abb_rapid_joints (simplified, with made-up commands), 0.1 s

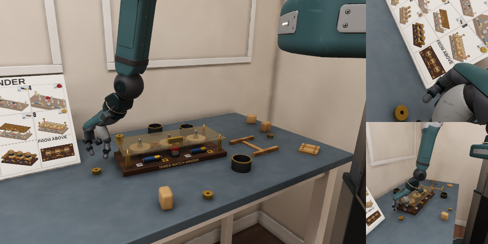R joints 12 74 94 -25 0, 611 -101 62, 0 0 -100, 98 -21 0, 20, tips 15 22 124, 15 71 125, 7 44 74. Torso joints 907. Base. Camera 197 525 385, 23 -92 -31, -97 -25 1
MoveAbsJ [11.9,73.9,94.2,-25.1,0.0], v10, fine, tool0;
g_MoveTo 20.2;
Set_thumb [14.6,22.3,124.2];
Set_index [15.3,71.2,125.4];
Set_middle [6.7,43.8,74.0];
Set_torso [907.4];
Set_base [0.0,0.0,0.0];

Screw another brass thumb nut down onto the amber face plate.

MoveAbsJ [11.4,75.0,93.3,-25.3,0.0], v50, fine, tool0;
g_MoveTo 19.9;
Set_thumb [15.1,22.4,123.9];
Set_index [15.3,71.0,125.4];
Set_middle [6.7,44.0,74.0];
